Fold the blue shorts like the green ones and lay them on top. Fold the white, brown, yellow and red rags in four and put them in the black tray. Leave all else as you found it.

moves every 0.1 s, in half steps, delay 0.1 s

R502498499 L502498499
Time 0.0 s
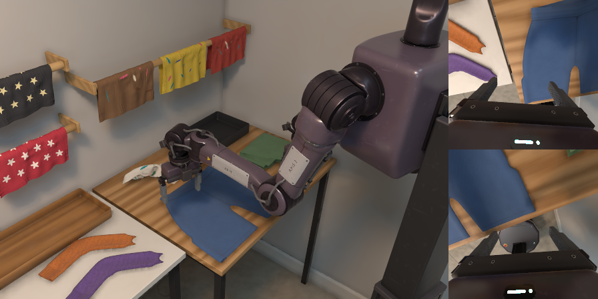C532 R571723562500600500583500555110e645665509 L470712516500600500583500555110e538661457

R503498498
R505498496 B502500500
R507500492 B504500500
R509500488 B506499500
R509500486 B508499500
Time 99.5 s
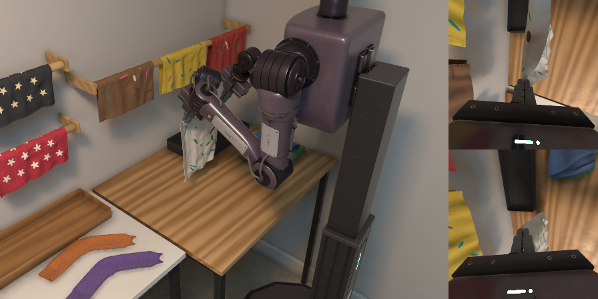C532 R503670604461587531568550446002e595648617 L472670565467587537568550446002e537664488

hold
hold
hold
hold
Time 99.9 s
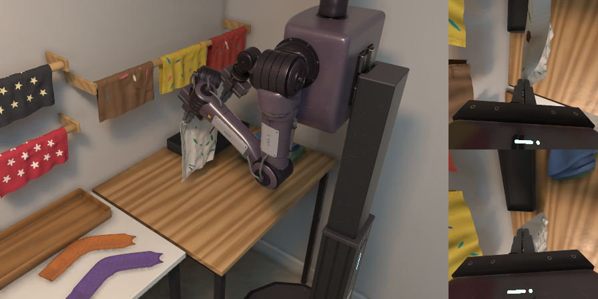C532 R503670604461587531568550446002e595648617 L472670565467587537568550446002e537664488

hold
hold
hold
hold
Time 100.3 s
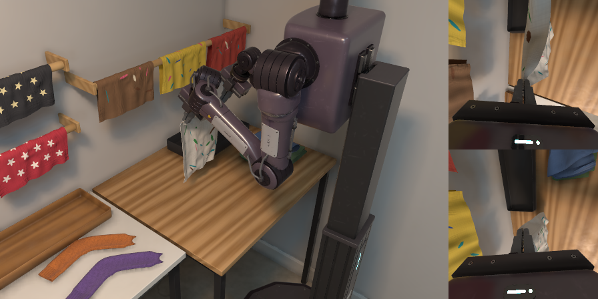C532 R503670604461587531568550446002e595648617 L472670565467587537568550446002e537664488

hold
hold
hold
hold
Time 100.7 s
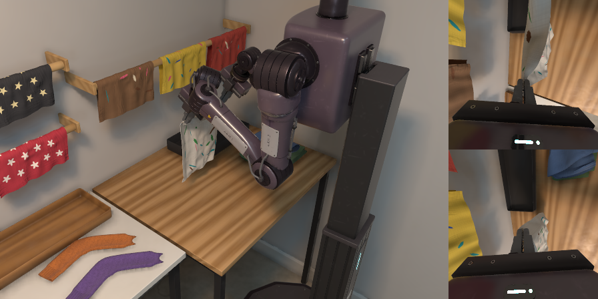C532 R503670604461587531568550446002e595648617 L472670565467587537568550446002e537664488

hold
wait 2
Re507512488
Re519522472
Re523526464
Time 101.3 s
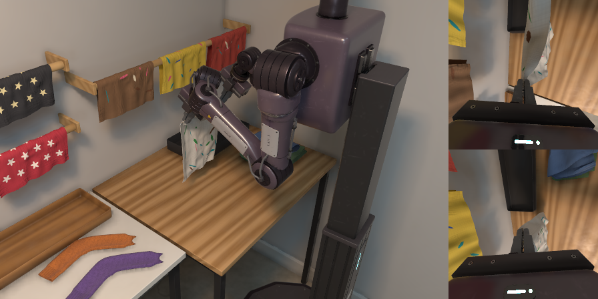C532 R503670604461587531568550446002e596648616 L472670565467587537568550446002e537664488

Re522526462
Re522526462
Re520524463
Re517522464
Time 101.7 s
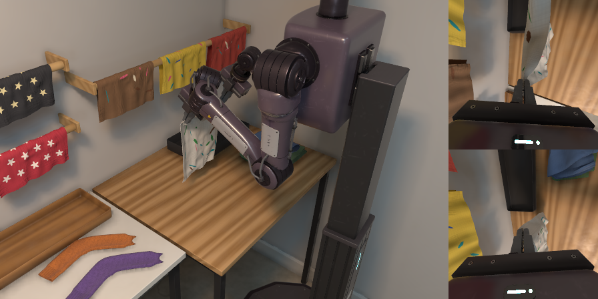C532 R503670604461587531568550446002e601654608 L472670565467587538568550446002e537664487

Re514520463
Re514518461
R503500497e512516461 L503500497
R512504492497498503500 L510504491
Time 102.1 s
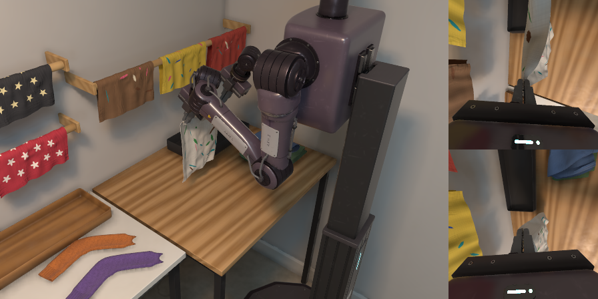C532 R503670604461587531568550446002e605658601 L472670565467587538568550446002e537664488

R522510489493496504500 L516508483499500498500
R532516487489494505500 L522516477
R535522484488494508500 L528524475499500498500
R534528482487494506500 L528528475499502496500
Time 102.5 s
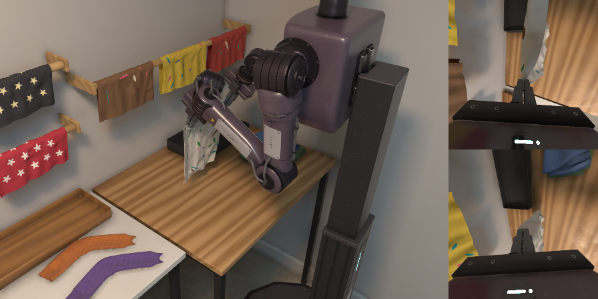C532 R508673602457587523568548445002e612661589 L476673561468587537568549445002e539665484

R530532481490496503500 L524532476496500495500
R526538482493498498500 L521538479496500495500
R522540483496500495500 L522542481496500495500
R515540487496500495500 L517540487496500495500
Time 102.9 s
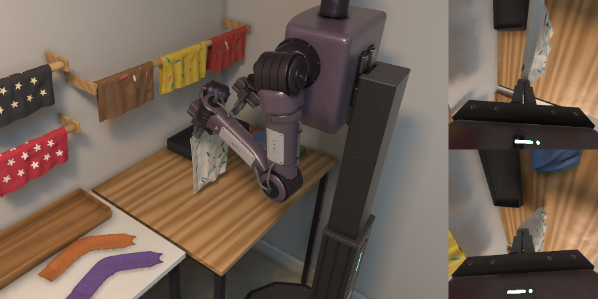C532 R515681598456588516569545444002e619662568 L481681556471589535570545444002e541665475

R508538493496500495500 L508536493496500495500
R497530503497500497500 L497532503497500497500
R485526513497500497500 L483526513497500497500
R473522520496500495500 L473522520497500497500
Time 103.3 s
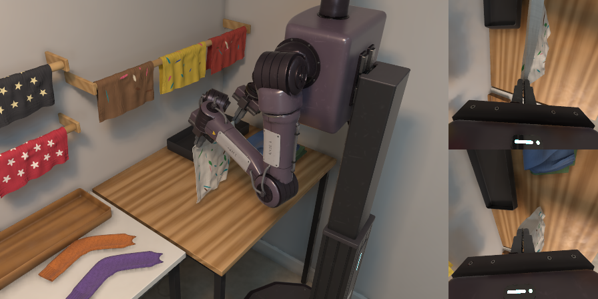C532 R515689598459590513571541443002e620662562 L482689556474591532571541443002e537665469

R466520527496500495500 L466520527497500497500
R463520532497500497500 L463520532497500497500
R463520530497502497500 L463520532497500497500
R464522527497502497500 L464522527497500497500
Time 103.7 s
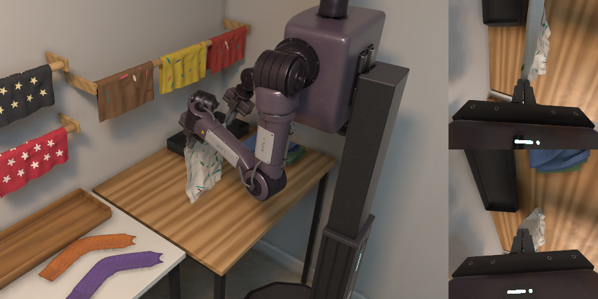C532 R507694604462592511573537442002e608664559 L473694563477593530573537442002e530665476

R470524525497500497500 L467524524497500497500
R473526522497500497500 L473526522496500495500
R475530520496500495500 L475528520496500495500
R475532520494500495500 L475532520496500495500
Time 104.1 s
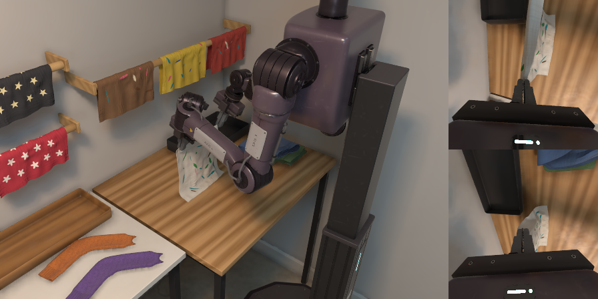C532 R500700610465593508573533440002e596665560 L466700568481594527574532441002e522664482

R476534519494500495500 L476536517496500495500
R482538516496500495500 L481538514496500495500
R487538512496500495500 L486538510496500495500
R493540506496500495500e481498512 L493538506496500495500
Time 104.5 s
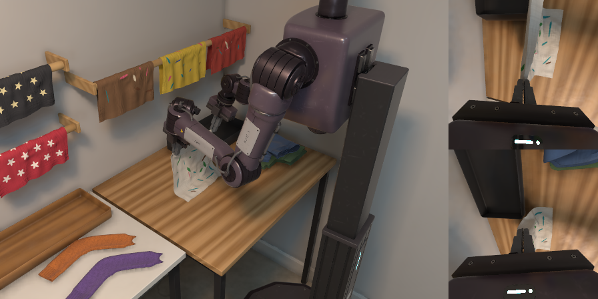C532 R494709614469595505575527440002e587664561 L461709572485596524575527440002e515662486

R497540503496500495500e488500516 L497540505496500495500
R501538502496500495500e489498514 L501538502497500497500
R501534502497500497500e488498510 L500532500497500497500
R500526500498500499500e490498509 L499526498497500497500
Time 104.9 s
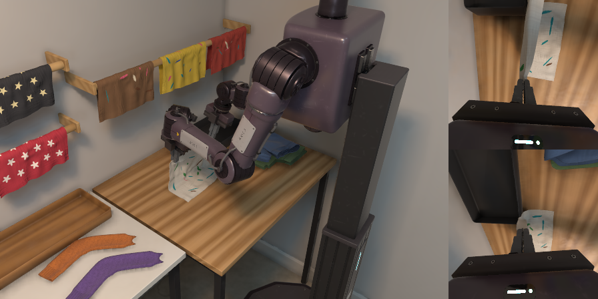C532 R493718615473596502576522439002e584664564 L460718573488597521576523439002e510661487

R502516499e492498507 L500518500
R502506499e493498504
Re492500502 L504500499
R503498497
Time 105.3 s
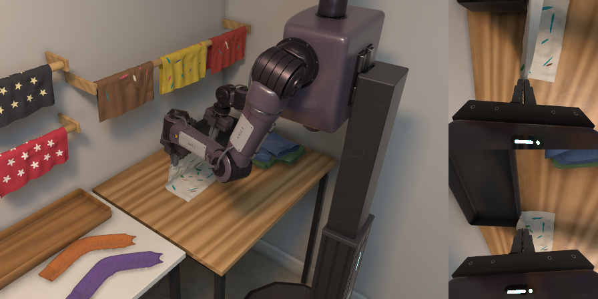C532 R493721615474596501576521439002e584663565 L459721574489597520576521439002e508660487

hold
R502500499499500498500
hold
R502498499
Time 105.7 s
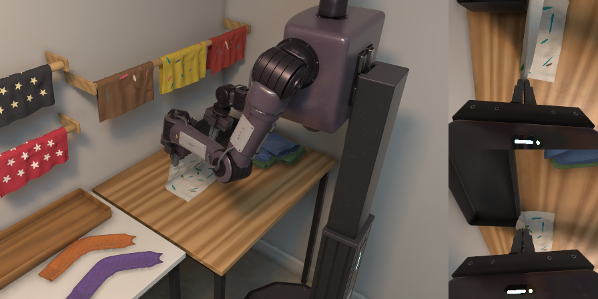C532 R493721615474597501576521439002e583664565 L460721574489597520576521439002e509660487

hold
hold
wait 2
R505504494 L507504494499500498500
R507510490499502496500 L509510489499500496500
